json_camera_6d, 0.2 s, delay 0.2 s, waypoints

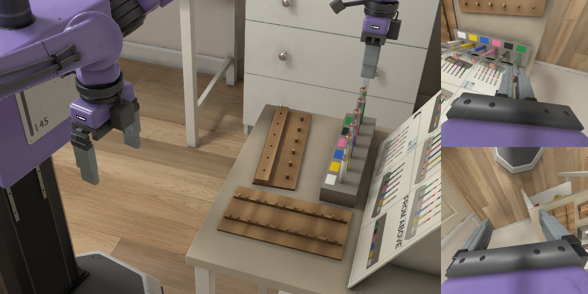R -174 16 969, 1 78 63, 52 -54 66, 94. L 317 -163 1294, -6 89 46, 34 -42 84, 12. Base. Camera 856, -1 -78 -63
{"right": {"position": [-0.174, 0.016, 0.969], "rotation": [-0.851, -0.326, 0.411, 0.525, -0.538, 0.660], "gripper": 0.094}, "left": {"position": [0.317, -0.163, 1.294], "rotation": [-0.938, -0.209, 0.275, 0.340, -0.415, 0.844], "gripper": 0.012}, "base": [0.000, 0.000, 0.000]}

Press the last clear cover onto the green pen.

{"right": {"position": [-0.174, 0.016, 0.969], "rotation": [-0.851, -0.326, 0.411, 0.525, -0.538, 0.660], "gripper": 0.094}, "left": {"position": [0.317, -0.157, 1.299], "rotation": [-0.939, -0.209, 0.275, 0.339, -0.415, 0.844], "gripper": 0.000}, "base": [0.001, 0.000, 0.001]}
